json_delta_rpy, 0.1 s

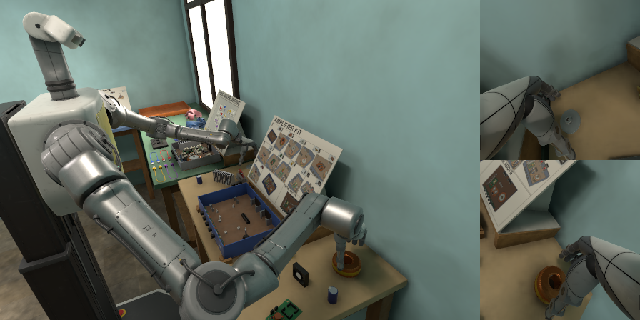R 681 -390 62, 0 0 -100, 87 50 0, 100, tips 9 -7 134, 25 110 136, 7 109 136, -12 110 132. L 708 344 42, 0 0 -100, -97 -26 0, 104, tips 9 10 133, 25 -112 135, 6 -113 135, -11 -113 131. Base. Camera 214 -849 684, 31 84 -44, 92 -38 -8

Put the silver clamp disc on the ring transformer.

{"right": {"grip": 0.99}}
